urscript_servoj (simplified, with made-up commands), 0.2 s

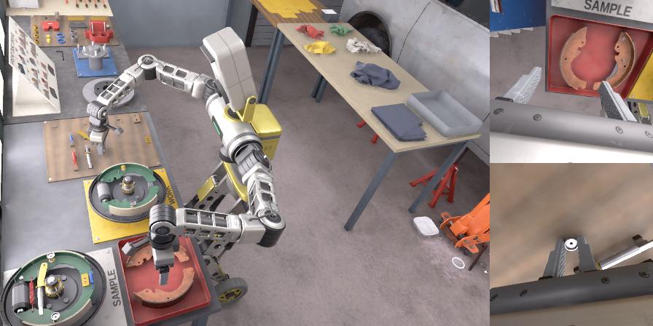R joints 95 43 -110 84 -85 74 -119, 504 -250 14, 0 0 -100, 36 93 0, 19. L joints 126 72 -113 86 -80 103 9, 421 454 206, 0 0 -100, -7 -100 0, 90. Torso joints 364. Base. Camera 572 998 1165, -38 -62 -68, -91 36 18
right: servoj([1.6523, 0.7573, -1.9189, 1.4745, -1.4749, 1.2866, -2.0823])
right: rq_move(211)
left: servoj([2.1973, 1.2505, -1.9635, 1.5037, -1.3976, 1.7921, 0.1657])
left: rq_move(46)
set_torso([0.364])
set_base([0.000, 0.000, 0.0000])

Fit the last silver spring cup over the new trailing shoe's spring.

right: servoj([1.6805, 0.7627, -1.9072, 1.4917, -1.4628, 1.3178, -2.0732])
right: rq_move(255)
set_base([0.000, 0.000, -0.0002])
